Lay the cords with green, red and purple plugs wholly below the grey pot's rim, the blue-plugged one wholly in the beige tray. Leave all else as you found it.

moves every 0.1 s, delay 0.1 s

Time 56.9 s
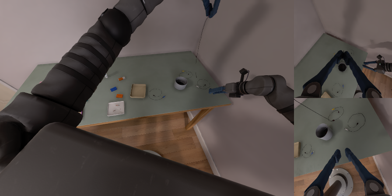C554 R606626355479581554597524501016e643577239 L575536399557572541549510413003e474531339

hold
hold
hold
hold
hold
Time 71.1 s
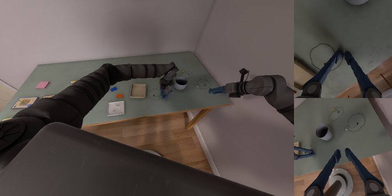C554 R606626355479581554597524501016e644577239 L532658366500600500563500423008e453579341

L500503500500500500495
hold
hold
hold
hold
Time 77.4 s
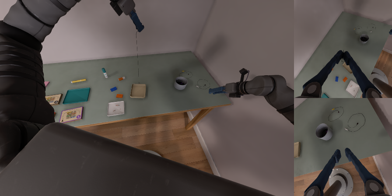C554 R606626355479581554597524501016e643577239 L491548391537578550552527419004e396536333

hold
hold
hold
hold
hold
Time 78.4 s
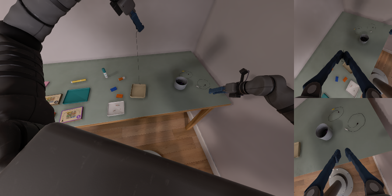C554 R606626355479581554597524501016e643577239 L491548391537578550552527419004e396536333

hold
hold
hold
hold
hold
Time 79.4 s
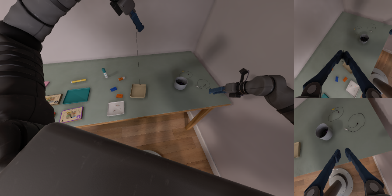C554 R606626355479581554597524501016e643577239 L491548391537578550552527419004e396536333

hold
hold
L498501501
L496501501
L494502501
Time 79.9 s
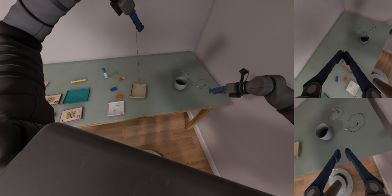C554 R606626355479581554597524501016e643577239 L490548391537578550552527419004e396536333

L494503501
L493505501
L493506502
L493508502
L494509502
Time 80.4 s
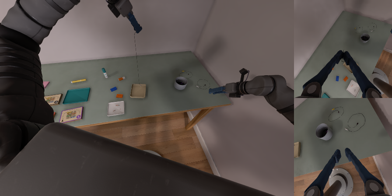C554 R606626355479581554597524501016e643577239 L487550392537578550552527419004e394538332

L494511501
L493514501
L490524499499500502500
L487535496498500503500
L483541490497500504500
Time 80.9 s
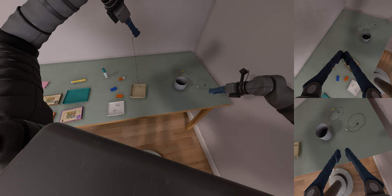C554 R606626355479581554597524501016e643577239 L484557392536579549552527419004e391541330

L481542483497499503500
L487539475496496501500
L497536470495493499500
L510536471494491497500
L520536477494489497500
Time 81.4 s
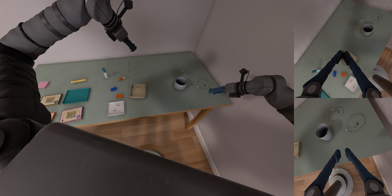C554 R606626355479581554597524501016e644577239 L481573383533582547556523421004e385547326

L528537489494489496500
L531538501494488496500
L529538514494488496500
L524538523494488496500
L514538531494488496500
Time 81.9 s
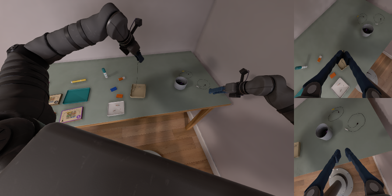C554 R606626355479581554597524501016e643577239 L491586382530584545568514428004e392552331

L504538535495487495500
L491538535495487495500
L480538531495487496500
L471537523495488496500
L465537514495487496500
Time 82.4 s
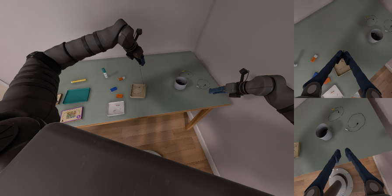C554 R606626355479581554597524501016e643577239 L490602395527586543580504440004e397560334

L462538501495487496500
L464538490495487496500
L471537480495487497500
L479537473495487497500
L490537470495487497500
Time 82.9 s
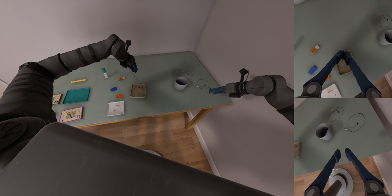C554 R606626355479581554597524501016e643577239 L476616394525587542589496455004e388567327

L499538469495487497500
L509538472495487497500
L516539477494487497500
L521540486494486497500
L523541494494486497500
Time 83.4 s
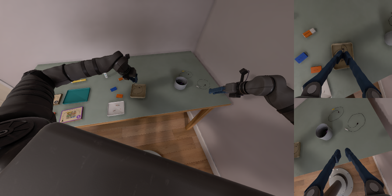C554 R606626355479581554597524501016e643577239 L479633382521590539596489475004e388575324

L520541503495485497500
L516541508495486498500
L510539512496487498500
L504535513497489498500
L499528513
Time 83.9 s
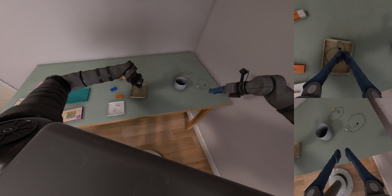C554 R606626355479581554597524501016e643577239 L485648384517592536599485493004e396583327

L496520511
L496512507
hold
hold
hold
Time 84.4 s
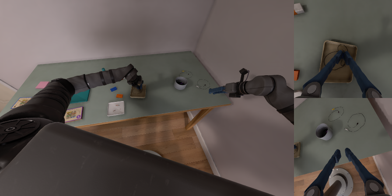C554 R606626355479581554597524501016e643577239 L484654388516592536599484497004e399587326

L499500500500500500510
hold
hold
hold
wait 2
L500499500
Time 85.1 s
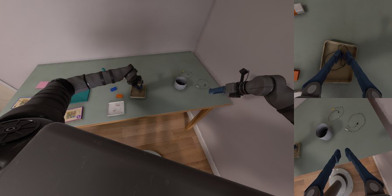C554 R606626355479581554597524501016e643577239 L483654388516592536599484497016e399587326

L500494499
L499486497
L497473494
L496461490501500500508
L494452486504502500500
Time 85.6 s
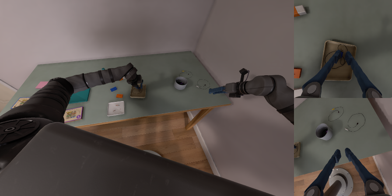C554 R606626355479581554597524501016e643577239 L483651387516592536599484497016e398586326

L493448483507505500520
L491449481511508500500
L491452481514510500510
L491456481515511500500
L492461483515511500505
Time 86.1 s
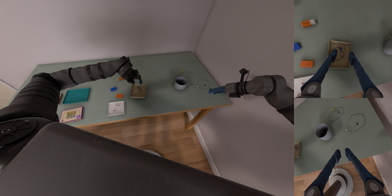C554 R606626355479581554597524501016e643577239 L480630380520586547598485487045e386576323

L494468486512509500500
L496477490509506500500
L498487494
hold
hold
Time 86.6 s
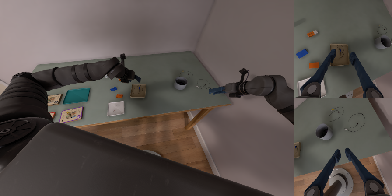C554 R606626355479581554597524501016e643577239 L478619375525579556596487475050e381572319

L500499500
hold
hold
hold
hold
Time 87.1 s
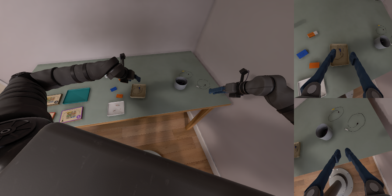C554 R606626355479581554597524501016e643577239 L478619375525579556596487475050e380572319

hold
hold
hold
hold
hold
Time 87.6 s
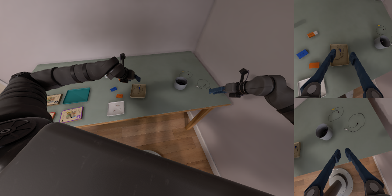C554 R606626355479581554597524501016e643577239 L478619375525579556596487475050e380572319

hold
hold
hold
hold
hold
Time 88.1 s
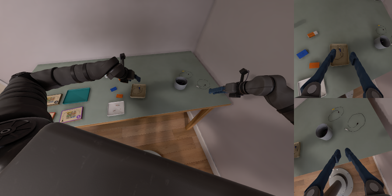C554 R606626355479581554597524501016e643577239 L478619375525579556596487475050e380572319

done
